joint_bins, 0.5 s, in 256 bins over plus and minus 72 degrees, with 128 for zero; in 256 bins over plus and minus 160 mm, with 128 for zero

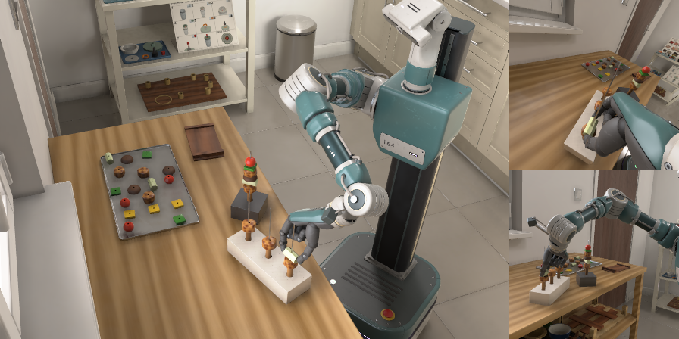R joints 117 0 -119 76 93 -102 166, 602 7 880, 37 -5 -93, -7 -100 3, 19, tips 15 23 124, 15 70 125, 6 44 66, -10 42 58, -22 41 53. Torso joints 494. Base. Camera 1335 469 1820, -61 -48 -63, -63 78 2

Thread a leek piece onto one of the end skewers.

130 128 130 127 129 126 126 68 128 122 128 128 134 128 128 128 129 128 128 128 128 128 128 128 128 128 128
